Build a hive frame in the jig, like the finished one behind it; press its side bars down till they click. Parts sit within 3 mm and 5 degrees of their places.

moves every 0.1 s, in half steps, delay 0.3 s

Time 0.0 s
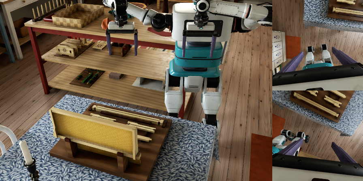C534 R477662583500600500400500509128e460607655 L574659567500600500400500509128e647603554

hold
B502500505
B508500517
B516500532
R502500494 B524501547
B529502558
L502500499 B533502566
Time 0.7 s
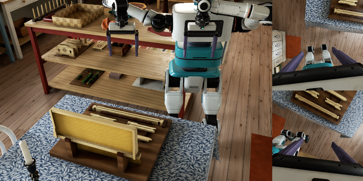C534 R479661577500600500400500506128e459607651 L576659565500600500400500506128e649603553

B534502569
B533502567
B530502561
B525501552
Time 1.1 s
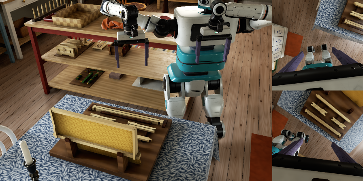C534 R493661545500600500401500488128e460607617 L590659550500600500401500488128e663603553

B519501539
B511501524
hold
R497500503 L498500501
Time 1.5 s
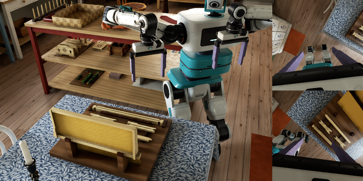C534 R511662517500600500404500471128e466607579 L606659539500600500404500471128e678603554

hold
hold
hold
hold
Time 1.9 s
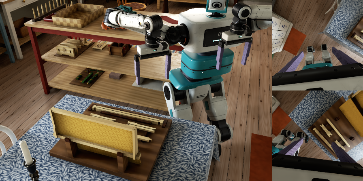C534 R514662514500600500405500468128e469607572 L609659538500600500405500468128e681603555

hold
R491526494507486506460
R483552485515474514460
R479568478520466518460
R475572477522460520500e516502434
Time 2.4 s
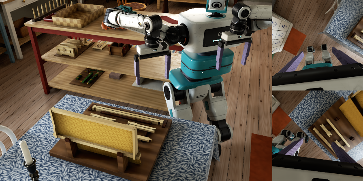C534 R514662513500600500405500468128e469607572 L609659538500600500405500468128e681603555

R473576476522458520460e533468438
R472578474522456520460e549450434
R471578469521456522460e556462422
R469582467522452525500
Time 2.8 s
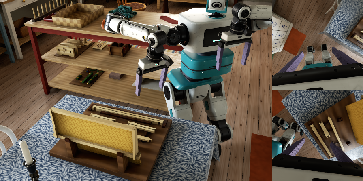C534 R510675509486598512416495446105e471609559 L609659538500600500405500468128e681603555

R471584468524450525500
R474580472523454521500
R481572478518462517500
R489560487508478508500
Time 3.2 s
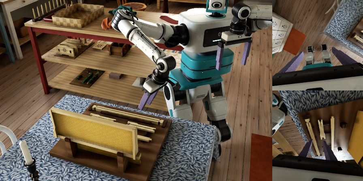C534 R503692503464591521440495420047e483602542 L609659538500600500405500468128e681603555

R498546493
R501524498498498499500
hold
R502500501
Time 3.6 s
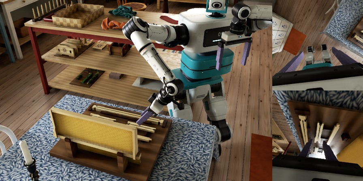C534 R499708499446582522464501407047e496605526 L609659538500600500405500468128e681603555

hold
hold
R500502500500500500495
R500516500
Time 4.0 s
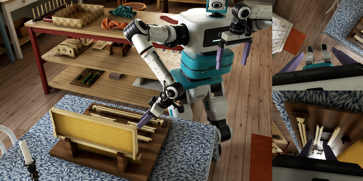C534 R499711499446582521465500406047e496606525 L609659538500600500405500468128e681603555

R500532500
R500536500
R500528500
R500516500
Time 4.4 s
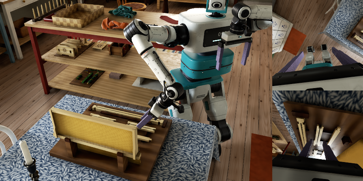C534 R499713499446582520465500406043e497607525 L609659538500600500405500468128e681603555

hold
R501500498
R501498498498500499460
R500500500
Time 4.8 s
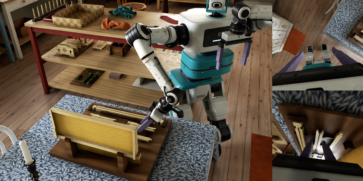C534 R499719499446582521465500406042e498610522 L609659538500600500405500468128e681603555

hold
hold
hold
hold
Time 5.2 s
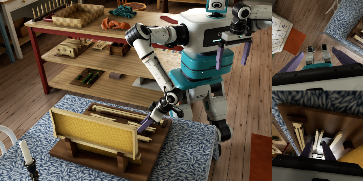C534 R499719499446582520465500406042e498610522 L609659538500600500405500468128e681603555

hold
hold
R500470500
R495442503498504501500
R470436521486522507500
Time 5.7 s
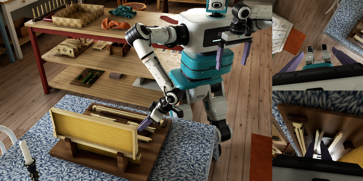C534 R499719499446582520465500406024e498610522 L609659538500600500405500468128e681603555

R440446540472542511500
R422462552463554515500
R417474556459560520500e445488583
R414478560459562522500e464474580
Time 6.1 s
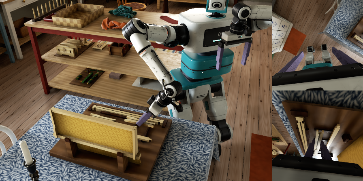C534 R496709500446582519459494409024e493605529 L609659538500600500405500468128e681603555

R414478560457564520500e482460576
R416478558457564520500e496452569
R417478555457564520500e506450562
R424480552457562520500
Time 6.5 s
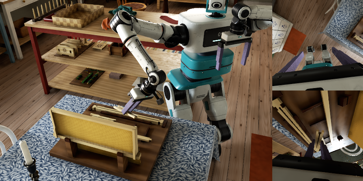C534 R479703512445582517428465440024e480602547 L609659538500600500405500468128e681603555

R431480548456562519500
R439482544456562519500
R442484538456562517500
R450488534458562518500
